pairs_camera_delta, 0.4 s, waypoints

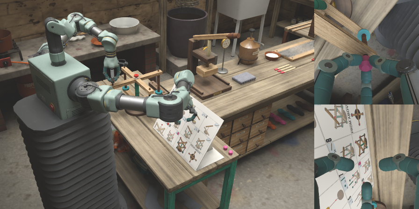R 124 81 1603, 0 83 55, -99 -6 9, 42, tips 0 -29 133, 25 14 133, -25 15 133. L -259 -143 1876, 0 86 51, 17 51 -85, 14, tips 0 13 145, 13 -9 146, -14 -9 146. Base. Camera 1959, -1 -83 -56

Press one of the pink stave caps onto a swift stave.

R: position x=+0 y=+0 z=+0 grip=-1 thumb thumb_x=+0 thumb_y=+0 thumb_z=+0 index index_x=+0 index_y=+0 index_z=+0 middle middle_x=+0 middle_y=+0 middle_z=+0 | L: position x=+0 y=+9 z=+7 rotation rx=+0.0 ry=-0.1 rz=+0.1 grip=+8 thumb thumb_x=+0 thumb_y=-27 thumb_z=-18 index index_x=-32 index_y=+20 index_z=-28 middle middle_x=+33 middle_y=+20 middle_z=-28 | base forward=+0 left=+0 turn_left=+0.0
